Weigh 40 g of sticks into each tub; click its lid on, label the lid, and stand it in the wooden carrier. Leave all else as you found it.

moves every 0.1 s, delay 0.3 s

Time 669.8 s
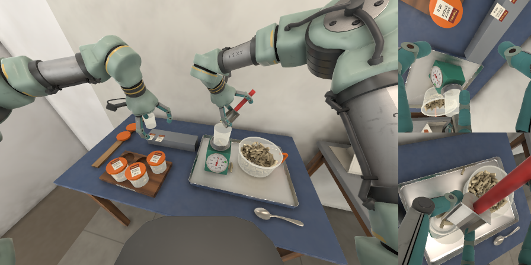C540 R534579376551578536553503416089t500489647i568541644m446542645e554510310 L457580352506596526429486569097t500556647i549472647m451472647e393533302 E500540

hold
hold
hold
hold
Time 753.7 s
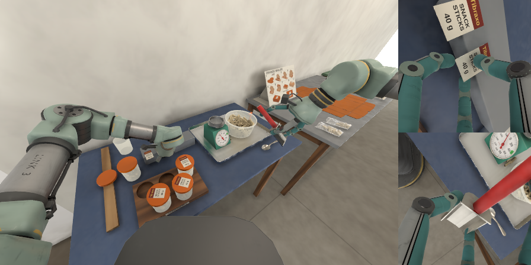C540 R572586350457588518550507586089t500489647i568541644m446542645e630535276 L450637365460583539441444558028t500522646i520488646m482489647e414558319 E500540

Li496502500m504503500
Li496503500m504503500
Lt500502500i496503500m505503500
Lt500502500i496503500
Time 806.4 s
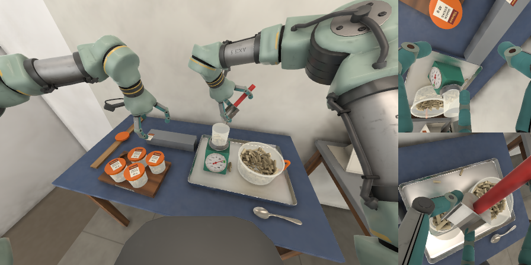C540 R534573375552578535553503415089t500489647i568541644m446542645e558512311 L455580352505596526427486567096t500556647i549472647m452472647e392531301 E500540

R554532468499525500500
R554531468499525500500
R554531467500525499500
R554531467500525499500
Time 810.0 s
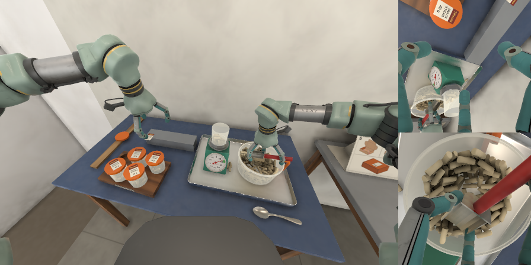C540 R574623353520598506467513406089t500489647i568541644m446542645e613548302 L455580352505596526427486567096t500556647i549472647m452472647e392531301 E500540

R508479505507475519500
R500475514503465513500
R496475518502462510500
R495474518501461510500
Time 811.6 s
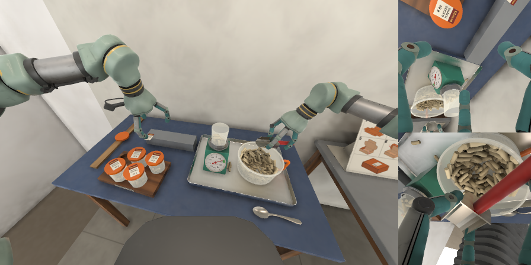C540 R579606358460591508526519405089t500489647i568541644m446542645e627553287 L455580352505596526427485567096t500556647i549472647m452472647e391531301 E500540

R514496501507500464500
R514497501507500463500e478473518
R514497501507500463500e475473520
R514498500507499463500
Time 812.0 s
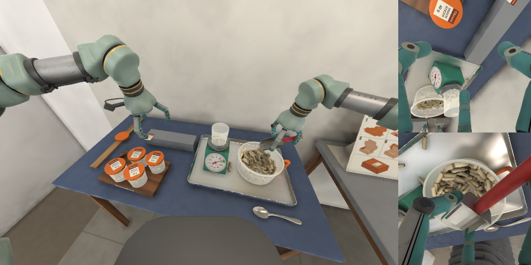C540 R585605359495599515533515407089t500489647i568541644m446542645e625546289 L455580352505596526427485567096t500556647i549472647m452472647e391531301 E500540

R514498500507499464500
R513498500506499467500
R510501500505499473500
R501515499503500483500
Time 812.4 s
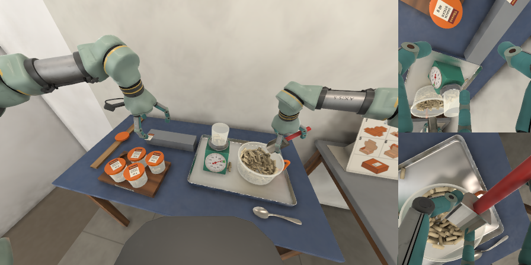C540 R591605360537590523539508408089t500489647i568541644m446542645e618538295 L455580352505596526427485567096t500556647i549472647m452472647e391531301 E500540

R492532497502500491500
R485544495
R482546495
R480538494501500497500
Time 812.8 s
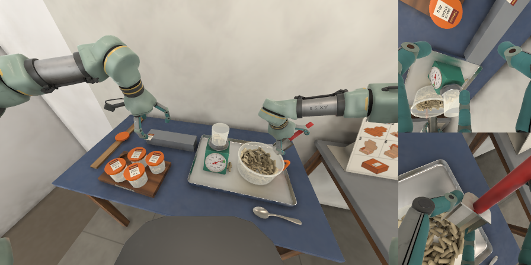C540 R594607360561574528541501409089t500489647i568541644m446542645e609533301 L455580352505596526427486567096t500556647i549472647m452472647e392531301 E500540

R479530494501500494500
R483525494500500497500
R488524495499500504500
R490520495498500509500
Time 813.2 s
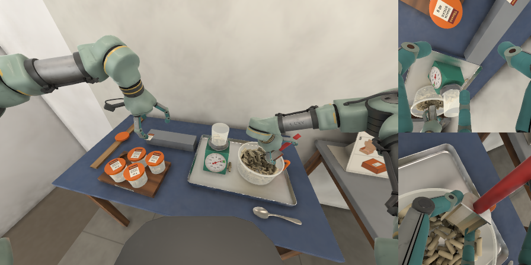C540 R588622359563572528540501409089t500489647i568541644m446542645e603542308 L455580352505596526427485567096t500556647i549472647m452472647e391531301 E500540

R488516495498500510500
R482509495499499507500
R477504495500499505500
R475501494499500505500
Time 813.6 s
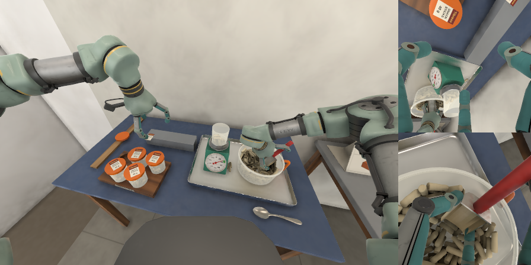C540 R584630357561574527540501409089t500489647i568541644m446542645e600548312 L455580352505596526427486567096t500556647i549472647m452472647e392531301 E500540

R477500494498500508500
R480498495498500510500
R484497495498500512500
R484495495498500511500
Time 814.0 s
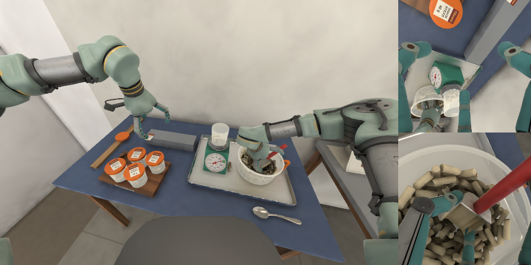C540 R576632356555579527541503409089t500489647i568541644m446542645e599550313 L455580352505596526427486567096t500556647i549472647m452472647e392531301 E500540

R484493495498500511500
R485491496498500511500
R488488497497501513500
R494485498497500515500
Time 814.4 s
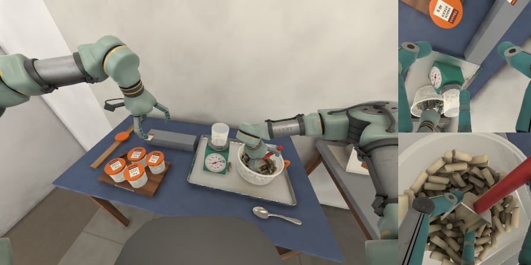C540 R570632355545586525540505409089t500489647i568541644m447542645e600551311 L455580352505596526427485567096t500556647i549472647m452472647e391531301 E500540

R500483499497501516500
R505482500497500518500
R508482500496500520500
R512481501495500523500
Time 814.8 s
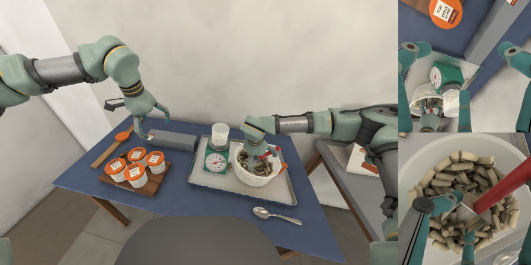C540 R567629354532592522539508408089t500489647i568541644m446542645e605551309 L455580352505596526427486567096t500556647i549472647m452472647e392531301 E500540

R515481502494500526500
R521481504494501529500
R524482504494501530500
R522477504495501527500
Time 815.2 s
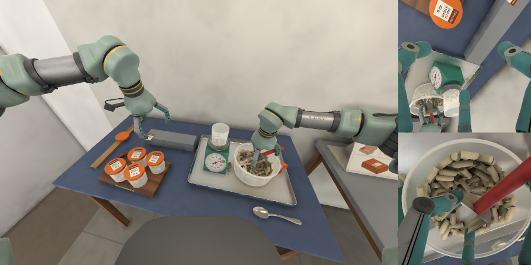C540 R568624354513598518537512408089t500489647i568541644m446542645e615552301 L455580352505596526427486567096t500556647i549472647m452472647e391531301 E500540

R515471504496501523500
R509467504497501520500
R506467504497502518500
R504476502498501513500
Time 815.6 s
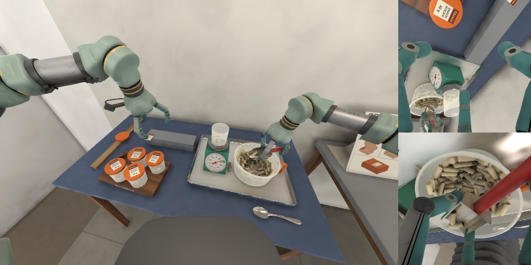C540 R575617356476597510531517406089t500489647i568541644m446542645e625556290 L455580352505596526427485567096t500556647i549472647m452472647e391531301 E500540

hold
hold
hold
hold
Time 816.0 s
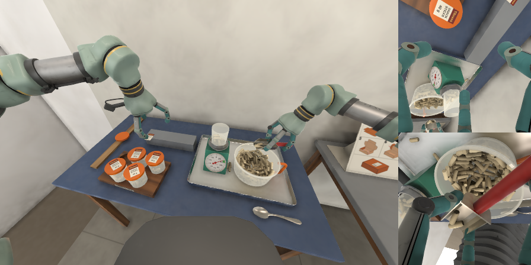C540 R577607357458590507525520405089t500489647i568541644m446542645e628556287 L455580352505596526427485567096t500556647i549472647m452472647e391531301 E500540

hold
R498498499
R497498499
hold
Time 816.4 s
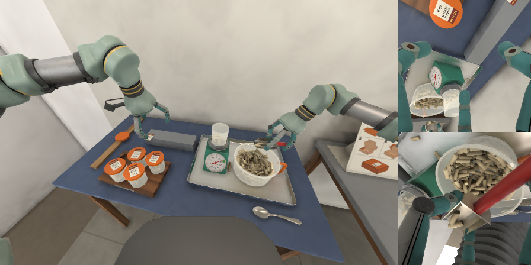C540 R577607357457590507525520405089t500489647i568541644m446542645e628556287 L455580352505596526427485567096t500556647i549472647m452472647e391531301 E500540

hold
hold
R492489503
R484481508
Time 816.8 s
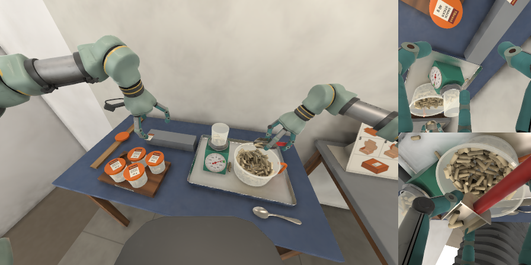C540 R576607357457590507525520405089t500489647i568541644m446542645e628556287 L455580352505596526427485567096t500556647i549472647m452472647e391531301 E500540

R470474517500498499500
R459476523500496499500
R450477528500494500500
R447479530500494500500
R447479530501495500500
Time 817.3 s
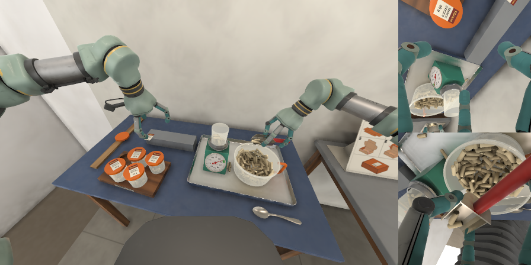C540 R572602360457590507526520405089t500489647i568541644m446542645e625554291 L455580352504596526427485567096t500556647i549472647m452472647e391531301 E500540

R449480529501495500500
R455481526501496500500
R461484521501496498500
R470485513505495487500
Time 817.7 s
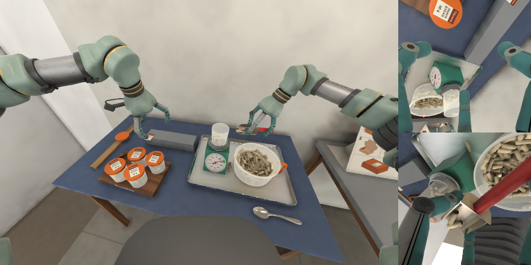C540 R555595370457590504532519407089t500489647i568541644m446542645e611550304 L455580352505596526427485567096t500556647i549472647m452472647e392531301 E500540

R476485505509494475500
R481483498512495465500
R484484495514497462500
R486485494514499462500
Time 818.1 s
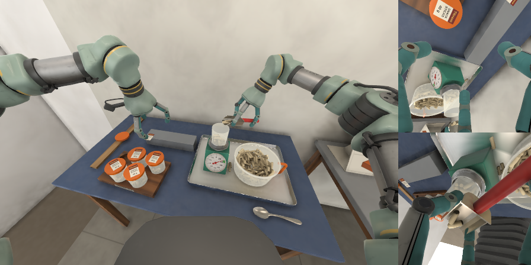C540 R541590378460592503538519409089t500489647i568541644m446542645e596545313 L455580352505596526427485567096t500556647i549472647m452472647e392531301 E500540

R488486494514500463500
R491487495512500468500
R493489496510500473500
R494490496508500478500
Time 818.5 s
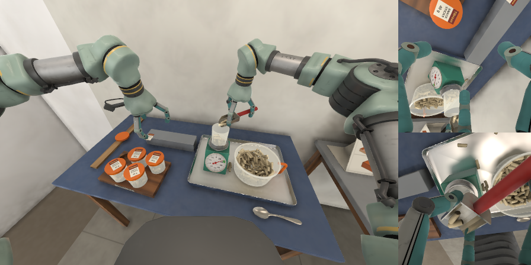C540 R537585378500599516549514414089t500489647i568541644m446542645e584531315 L455580352505596526427485567096t500556647i549472647m452472647e392531301 E500540

R493491496507500481500
R492492495507500482500
R492492495506500483500
R494495496504500487500
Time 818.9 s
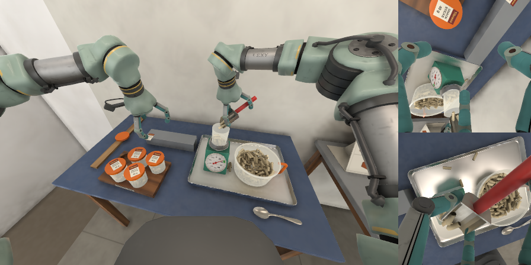C540 R535581377533590529553508416089t500489647i568541644m446542645e570521315 L455580352505596526427486567096t500556647i549472647m452472647e392531301 E500540

R497496497
R500498498501500498500
hold
hold
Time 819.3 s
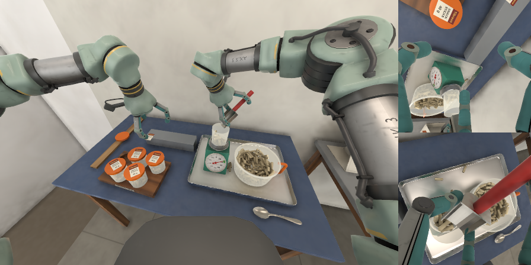C540 R532579376550579535554503416089t500489647i568541644m446542645e559517314 L455580352505596526427486567096t500556647i549472647m452472647e392531301 E500540

hold
hold
hold
hold
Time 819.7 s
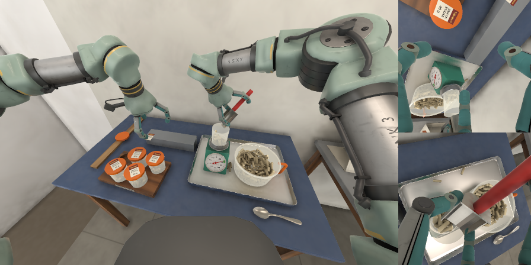C540 R532579376551578536554503416089t500489647i568541644m446542645e558517314 L455580352505596526427486567096t500556647i549472647m452472647e392531301 E500540

R502499499
R503499499
hold
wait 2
R501499498
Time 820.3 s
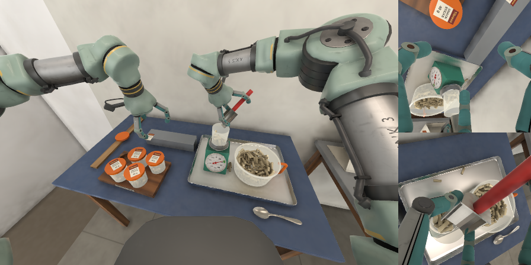C540 R532579376551578536554503416089t500489647i568541644m446542645e558517314 L455580352505596526427486567096t500556647i549472647m452472647e392531301 E500540

hold
R501490498
R501474499
R500463493500501502500
R498463481500504507500
R497483467499507512500
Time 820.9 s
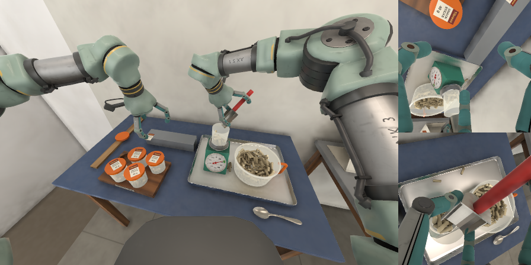C540 R532579376551578536554503416089t500489647i568541644m446542645e558517314 L455580352505596526427486567096t500556647i549472647m452472647e392531301 E500540

R496513457499510517500
R496539452498512519500
R496553451498512521500
R495556450498512521500
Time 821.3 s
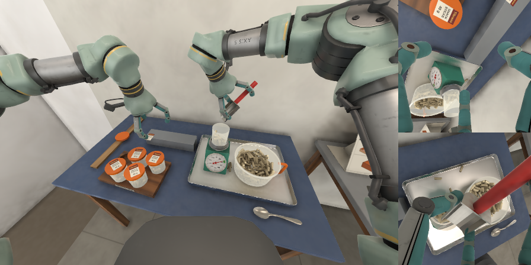C540 R532568371548581534551506414089t500489647i568541644m446542645e561510310 L455580352505596526427486567096t500556647i549472647m452472647e392531301 E500540

R495556450499512521500
R494556449499512520500
R494556449499512520500
R494556449498512520500
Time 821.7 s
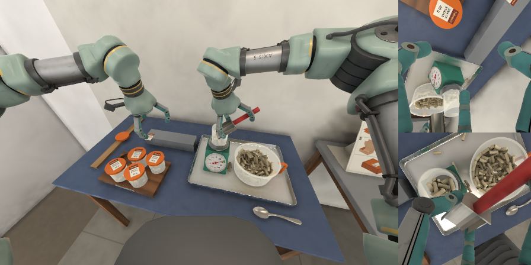C540 R529584355531591527537514408089t500489647i568541644m446542645e575519312 L455580352505596526427486567096t500556647i549472647m452472647e392531301 E500540

R495556450498512521500
R495557450498512521500
R495557449498512521500
R495557450498513521500
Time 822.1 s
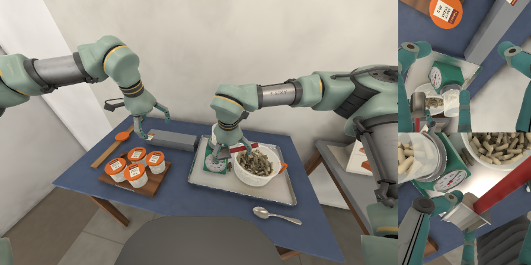C540 R526603338513596523520520404089t500489647i568541644m446542645e588536315 L455580352505596526427486567096t500556647i549472647m452472647e392531301 E500540

R495556451499513522500
R495551458499511519500
R496543468499507512500
R497532481
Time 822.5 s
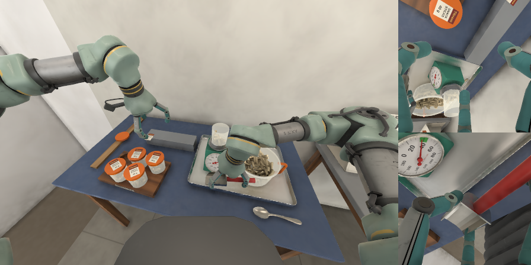C540 R524623321492597521501521402089t500489647i568541644m446542645e598559313 L455580352505596526427486567096t500556647i549472647m452472647e392531301 E500540

R499523491
R499516497
R500512499
R500509499
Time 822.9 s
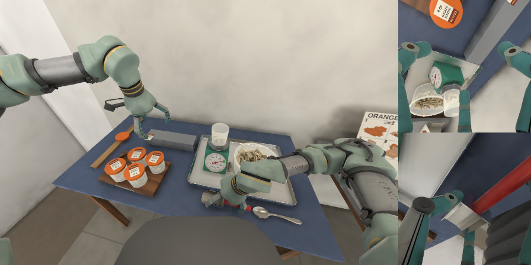C540 R522639310477595521487519403089t500489647i568541644m446542645e604578308 L455580352505596526427485567096t500556647i549472647m452472647e391531301 E500540

hold
Ri499491502m498483502
Rm501482502
Rm504480503
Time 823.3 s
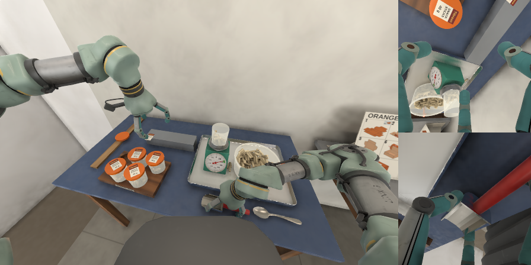C540 R522644309478595521487518403089t500489647i568540644m446542645e604581307 L455580352505596526427486567096t500556647i549472647m452472647e392531301 E500540

Rm508477503
Rt500492498i503502500m498487503
Rt500490497i503502501m495489503
Rt500490497i502501501m491493501
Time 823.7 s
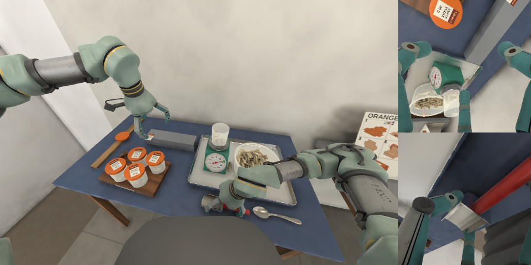C540 R522644309479596520488518402089t500489647i567540644m446542645e603581308 L455580352505596526427486567096t500556647i549472647m452472647e392531301 E500540

R501503499t500490496i502501501m491505499
Rt500489496i504502500m494516495
Rt500483499i505502499m501514496
Rt500490503i506503498m505506498
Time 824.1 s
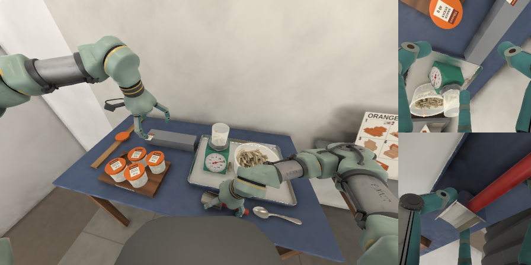C540 R522644310479596520488518402096t500479645i568541645m441533648e603581308 L455580352505596526427486567096t500556647i549472647m452472647e392531301 E500540

Rt500496504i506503497m505499500
Rt500502504i507503496
Ri507503495m502498501
Ri507503495
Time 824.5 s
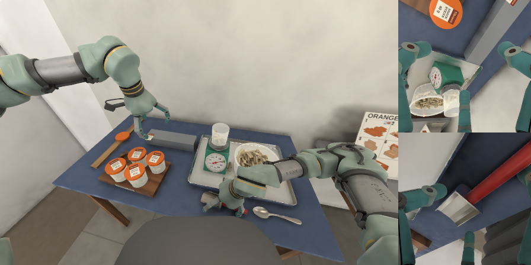C540 R522644310479596520488517402112t500463643i568541646m439547644e603581308 L455580352505596526427486567096t500556647i549472647m452472647e392531302 E500540

Rt500501500
Ri507503498
Ri503501501
R502494501t500475499i475484505m506486501 L510499501500502500500
